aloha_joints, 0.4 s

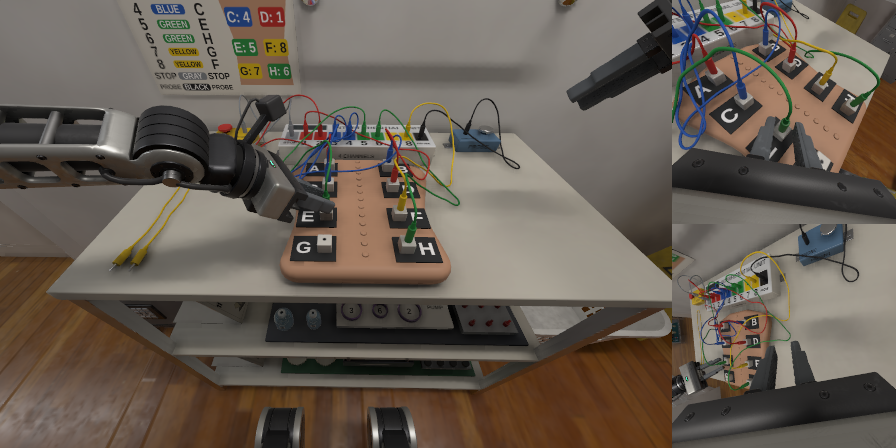R joints 123 68 -102 80 -60 82 12, 502 -362 219, 36 44 -82, 13 -90 -42, 20. L joints 101 49 -103 125 -106 35 25, 426 24 86, 37 -67 -64, -87 -49 0, 26. Torso joints 230. Base. Head 0 46. Camera 121 0 344, 70 0 -72, 0 -100 0
[1.762, 0.854, -1.799, 2.186, -1.856, 0.603, 0.445, 0.23, 2.144, 1.193, -1.785, 1.402, -1.052, 1.437, 0.209, 0.19, 0.230, 0.000, 0.000, 0.000, -0.001, 0.801]

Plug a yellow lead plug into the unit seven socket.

[1.777, 0.868, -1.793, 2.193, -1.825, 0.611, 0.425, 0.18, 2.144, 1.194, -1.785, 1.404, -1.052, 1.437, 0.209, 0.19, 0.230, 0.000, 0.000, 0.000, -0.002, 0.800]
